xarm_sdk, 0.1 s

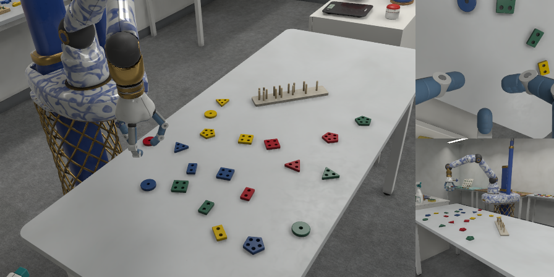R 578 -131 224, 0 0 -100, 98 21 0, 44, tips 0 -33 141, 24 14 137, -25 14 137. Base. Camera 1352 -550 833, -64 51 -57, 67 74 -7
arm.set_servo_cartesian([577.6, -131.5, 223.5, -179.8, -0.2, 101.9])
arm.set_gripper_position(261)
arm.move_thumb(0.0, -32.7, 141.3)
arm.move_index(24.5, 14.4, 137.5)
arm.move_middle(-24.6, 14.3, 137.2)
base.move(0.0, 0.0, 0.0)

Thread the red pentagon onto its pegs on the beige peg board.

arm.set_servo_cartesian([600.1, -124.9, 208.3, -179.8, -0.2, 91.9])
arm.set_gripper_position(354)
arm.move_thumb(0.0, -37.8, 139.3)
arm.move_index(33.2, 18.9, 139.3)
arm.move_middle(-32.5, 18.9, 139.0)
